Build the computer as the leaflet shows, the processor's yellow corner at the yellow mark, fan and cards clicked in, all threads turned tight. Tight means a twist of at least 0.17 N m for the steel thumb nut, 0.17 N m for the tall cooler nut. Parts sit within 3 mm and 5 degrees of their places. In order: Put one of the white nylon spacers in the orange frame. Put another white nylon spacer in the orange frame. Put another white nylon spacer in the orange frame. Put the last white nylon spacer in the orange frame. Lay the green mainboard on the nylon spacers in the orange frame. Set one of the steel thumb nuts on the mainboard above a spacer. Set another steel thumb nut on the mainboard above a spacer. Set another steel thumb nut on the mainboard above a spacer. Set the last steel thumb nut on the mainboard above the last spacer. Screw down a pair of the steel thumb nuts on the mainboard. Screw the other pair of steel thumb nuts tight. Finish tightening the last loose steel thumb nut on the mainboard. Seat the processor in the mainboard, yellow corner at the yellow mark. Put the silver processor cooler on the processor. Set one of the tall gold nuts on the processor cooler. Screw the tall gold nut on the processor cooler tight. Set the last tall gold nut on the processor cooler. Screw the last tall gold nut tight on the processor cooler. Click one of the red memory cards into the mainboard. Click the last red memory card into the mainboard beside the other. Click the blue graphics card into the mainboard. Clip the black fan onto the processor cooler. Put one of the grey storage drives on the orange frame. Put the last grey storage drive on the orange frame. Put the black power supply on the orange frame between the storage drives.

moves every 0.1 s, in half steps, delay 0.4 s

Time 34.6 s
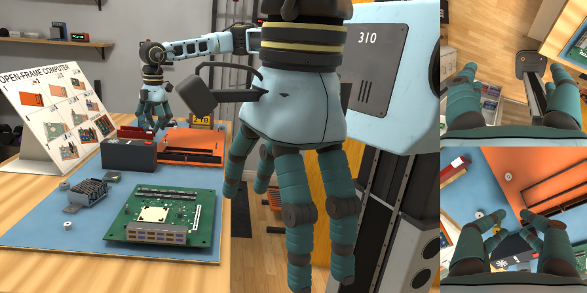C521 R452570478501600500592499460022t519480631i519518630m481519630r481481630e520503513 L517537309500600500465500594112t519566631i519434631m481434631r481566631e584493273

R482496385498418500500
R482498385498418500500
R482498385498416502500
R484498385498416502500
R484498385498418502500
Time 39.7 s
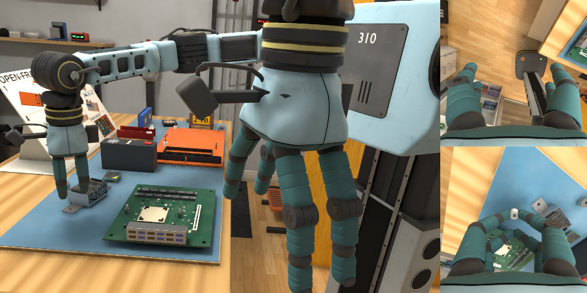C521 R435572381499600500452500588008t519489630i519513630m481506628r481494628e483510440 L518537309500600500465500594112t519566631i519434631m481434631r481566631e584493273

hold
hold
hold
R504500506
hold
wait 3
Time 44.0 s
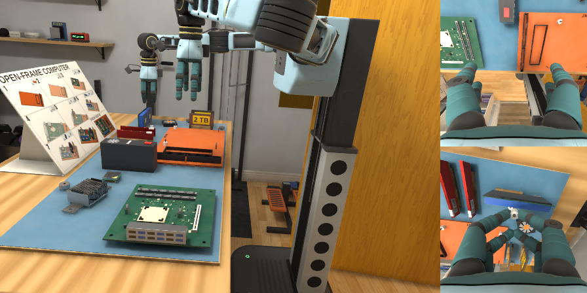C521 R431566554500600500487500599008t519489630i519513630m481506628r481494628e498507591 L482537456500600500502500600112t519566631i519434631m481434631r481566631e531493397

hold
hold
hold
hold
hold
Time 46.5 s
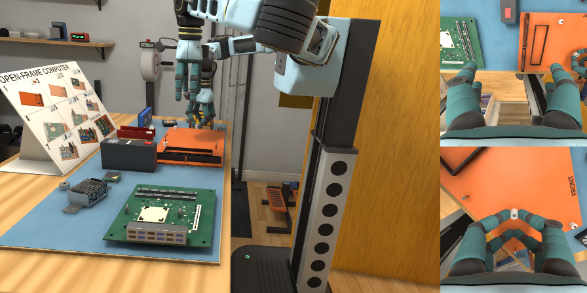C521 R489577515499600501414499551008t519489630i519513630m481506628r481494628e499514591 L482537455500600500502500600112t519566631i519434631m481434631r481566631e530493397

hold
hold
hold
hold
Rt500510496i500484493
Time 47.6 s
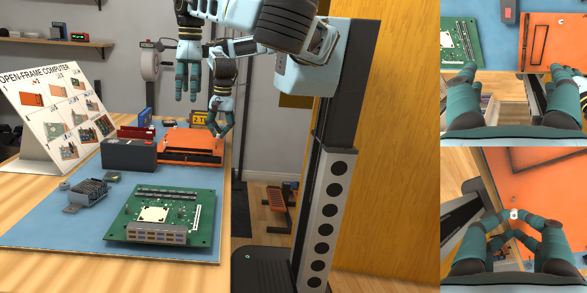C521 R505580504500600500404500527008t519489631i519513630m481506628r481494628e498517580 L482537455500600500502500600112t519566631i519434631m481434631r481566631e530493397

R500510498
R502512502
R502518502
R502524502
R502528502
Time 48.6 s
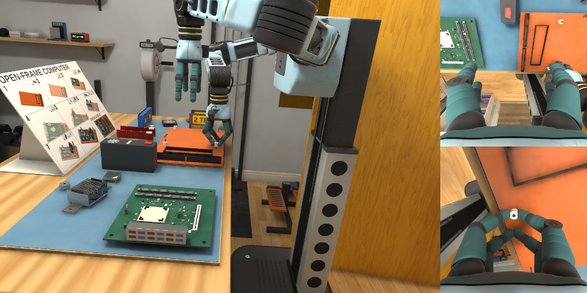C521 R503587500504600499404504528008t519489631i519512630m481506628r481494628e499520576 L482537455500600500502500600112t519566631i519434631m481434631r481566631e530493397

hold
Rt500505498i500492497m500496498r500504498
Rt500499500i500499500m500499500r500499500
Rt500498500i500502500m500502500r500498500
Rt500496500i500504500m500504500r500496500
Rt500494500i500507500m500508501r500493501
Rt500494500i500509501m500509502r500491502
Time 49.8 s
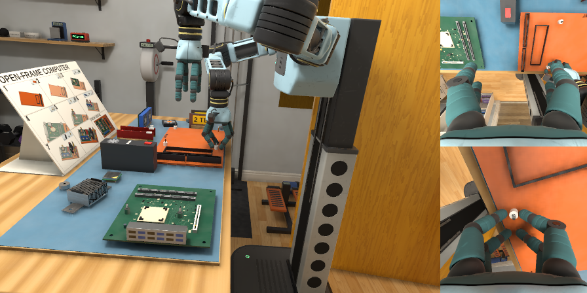C521 R503589500504600499404504528017t519483631i519516630m481511629r481488629e499521576 L482537455500600500502500600112t519566631i519434631m481434631r481566631e530493397

Ri500504501m500503501r500499500
R502486502t500501500i500498501m500501501r500501500
R500458502i500496500r500501500
R487438513500510500500i500495500
R464436533500528500500i500495500m500499500
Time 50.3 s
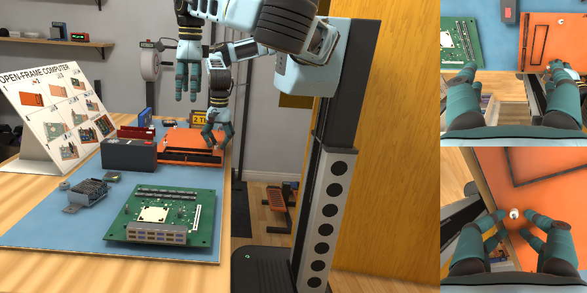C521 R504589500504600499404504528027t519481631i519524631m481518631r481481631e499521576 L482537455500600500502500600112t519566631i519434631m481434631r481566631e530493397

R438452556502548500500
R417474574502562500500
R404490585502570502500
R398496587502572502500
R398498589502574502500
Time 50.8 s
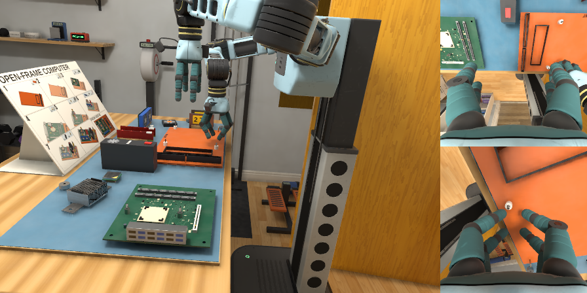C521 R500580503504600498407504536022t519482631i519520631m481518632r481482631e498518579 L482537455500600500502500600112t519566631i519434631m481434631r481566631e530493397

R398498589502574502500
R396500589502574504500
R396500591504574504500
R396500591504574502500
R396498589504574502500
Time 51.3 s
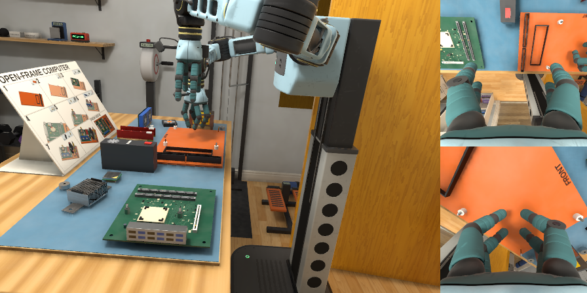C521 R480578520503600498436503576021t519482631i519518631m481518631r481482631e500515593 L482537455500600500502500600112t519566631i519434631m481434631r481566631e530493397

R398498587502572502500
R400498587502572502500
R415510574502560502500
R443528552502542502500
R472536528502524502500
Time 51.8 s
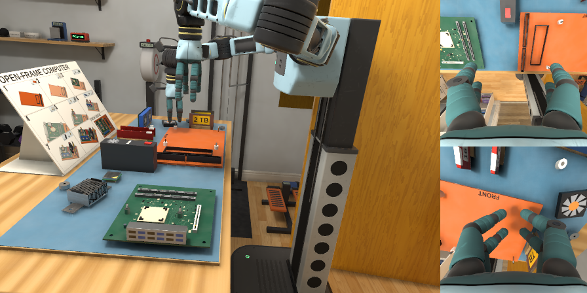C521 R457578538501600499484501599021t519482631i519518631m481518631r481482631e502514600 L482537455500600500502500600112t519566631i519434631m481434631r481566631e530493397

R491526511
hold
hold
hold
hold
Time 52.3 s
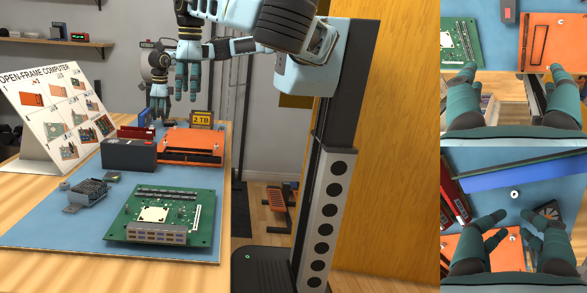C521 R444581550501600499517500598021t519482631i519518631m481518631r481482631e502515599 L482537455500600500502500600112t519566631i519434631m481434631r481566631e530493397

R490506503500502502500
R480512505500504502500
R474516506500506502500
R476514506500506502500
R484508505
hold
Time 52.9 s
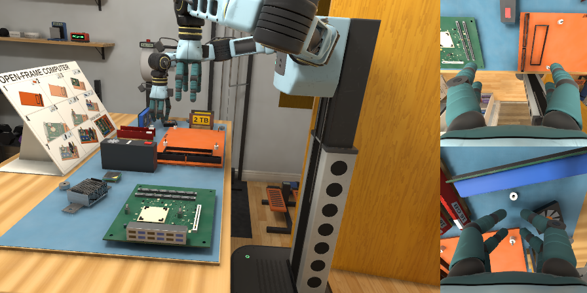C521 R443583550501600500519500598021t519482631i519518631m481518631r481482631e501516598 L482537455500600500502500600112t519566631i519434631m481434631r481566631e530493397

hold
R502500502
hold
hold
hold
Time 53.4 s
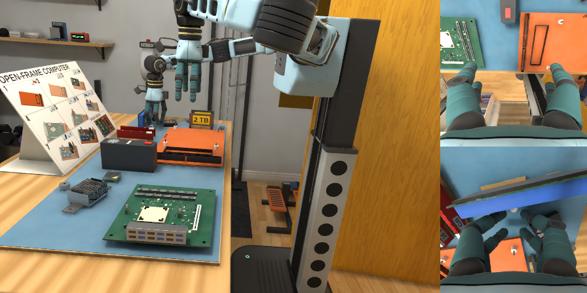C521 R438586551500600500522500597021t519482631i519518631m481518631r481482631e501517594 L482537455500600500502500600112t519566631i519434631m481434631r481566631e530493397

R502520500500502500500
R502536500t500505500i500495500m500494500r500505500
R502538502
R502524502t500505500i500495500m500494500r500505500
R502510502t500505500i500495500m500495500r500505500
Rt500502499i500496499m500496498r500503499
Rt500505498i500491496m500492496r500507497
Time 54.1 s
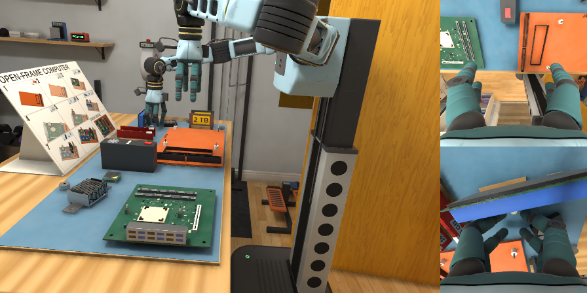C521 R438589551500600500523500597019t519482631i519518631m481517631r481483631e501518593 L482537455500600500502500600112t519566631i519434631m481434631r481566631e530493397

Rt500507496i500487494m500489494r500510495
hold
Rt500508497i500487495m500492497r500508497
R502484500500498500500r500508497
R504458502500496500500
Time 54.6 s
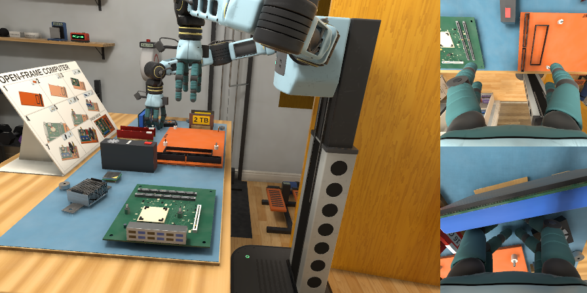C521 R438592551500600500523500597010t519487631i519513631m481509630r481490630e501520592 L482537455500600500502500600112t519566631i519434631m481434631r481566631e530493397

R506424502500492500500t500508497
R510396501500486500500
R520396503500472500500t500509497i500485494m500491496r500509496
R536416502500454500500t500510496i500484493m500490495r500510495
R550446503500438500500
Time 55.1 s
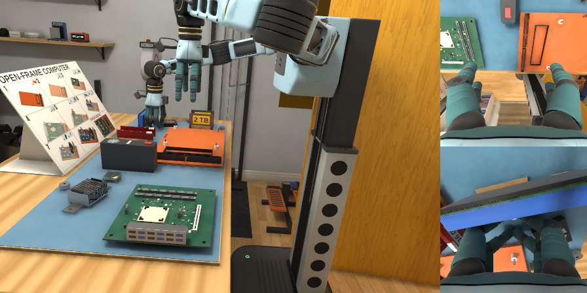C521 R438590551500600500523500597008t519488630i519512631m481505629r481493629e501519593 L482537455500600500502500600112t519566631i519434631m481434631r481566631e530493397

R562470504500428498500
R571486505500422498500
R577494505500420498500
R578498503500418498500
R580500502502418498500t500506498m500491496r500510496
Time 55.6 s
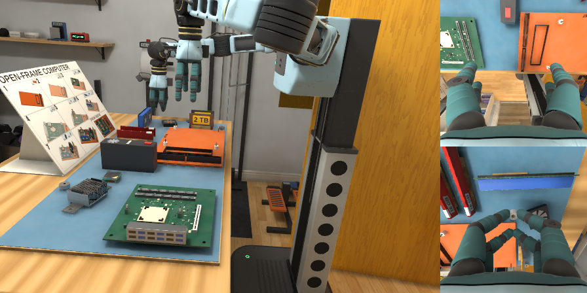C521 R443572551499600500500500600008t519488630i519512631m481505629r481493629e502511601 L482537455500600500502500600112t519566631i519434631m481434631r481566631e530493397

R580500502502420498500t500497503i500505503m500506503r500496503
R580500504500420498500t500498501i500500501m500500501r500501500
R580500504500420498500t500496502i500504502m500504502r500497501
R580500504500418498500t500499501m500503501r500498501
R570500503500428498500
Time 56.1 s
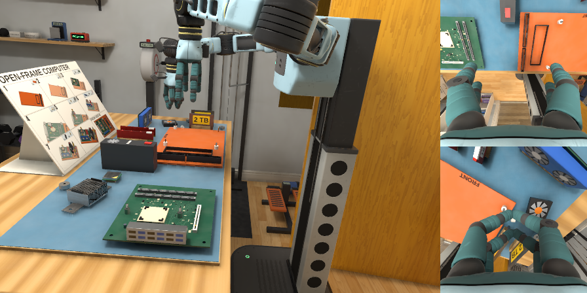C521 R456570551499600500451499587000t519493628i519505628m481504628r481494628e506510611 L482537455500600500502500600112t519566631i519434631m481434631r481566631e530493397

R546500501500452498500
hold
hold
hold
hold
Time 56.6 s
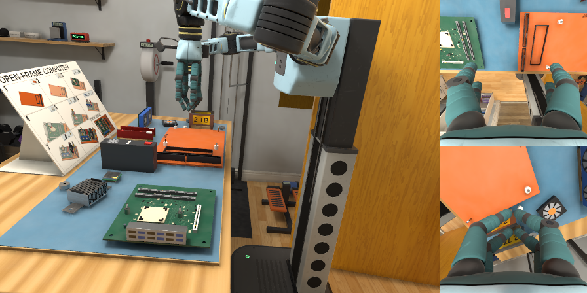C521 R473570552498600500409499542003t519490631i519509630m481509631r481491631e512510618 L482537455500600500502500600112t519566631i519434631m481434631r481566631e530493397

R496498504498518502500t500493500i500507501m500507500r500493500
R488498507494536506500
R481500509493558511500i500506500
R475500510493572513500
R471500512493580515500
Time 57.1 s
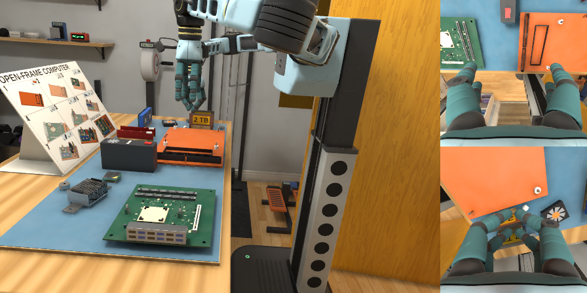C521 R476570552499600500405500532003t519490631i519509631m481509631r481490631e512510619 L482537455500600500502500600112t519566631i519434631m481434631r481566631e530493397

R471500512493582515500i500501500
R473502512495582516500
R477506510497580516500
R480526507499574516500
R484548505501562514500
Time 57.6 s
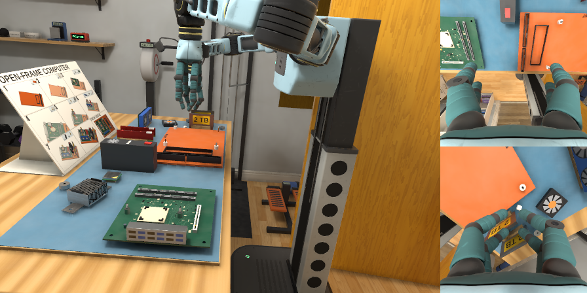C521 R471570553492600497425496566016t519483631i519516631m481516631r481483631e514511621 L482537456500600500502500600112t519566631i519434631m481434631r481566631e530493397

R490562503501540510500
R496562502
R502542502500508502500
R502522502
hold
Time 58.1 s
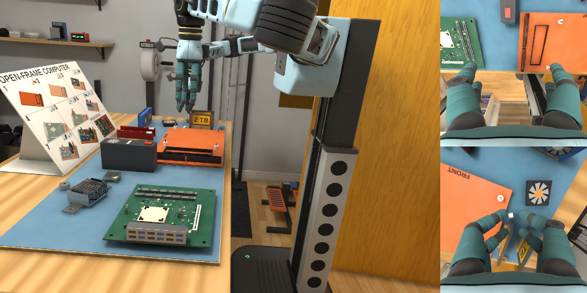C521 R466574555481598502472492596017t519483631i519516631m481516631r481483631e514513620 L482537455500600500502500600112t519566631i519434631m481434631r481566631e530493397

hold
hold
hold
hold
R502514502
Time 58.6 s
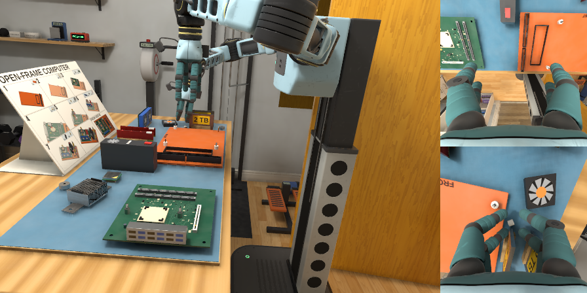C521 R465582555480598505481492598017t519483631i519516631m481516631r481483631e514517619 L482537456500600500502500600112t519566631i519434631m481434631r481566631e530493397

R502528502500498500500
R502534502
R500528504
R501518508
R497508512
R495502516
R493500519
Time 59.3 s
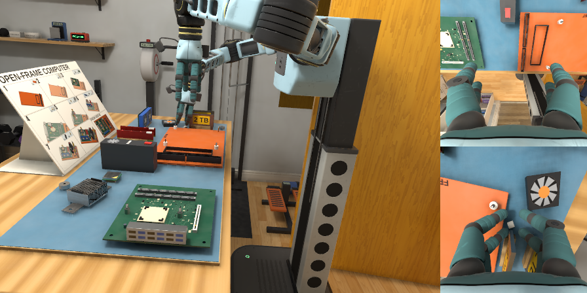C521 R465586555480598505480491598017t519483631i519516631m481516631r481483631e514518618 L482537455500600500502500600112t519566631i519434631m481434631r481566631e530493397

hold
hold
hold
R504498498
hold
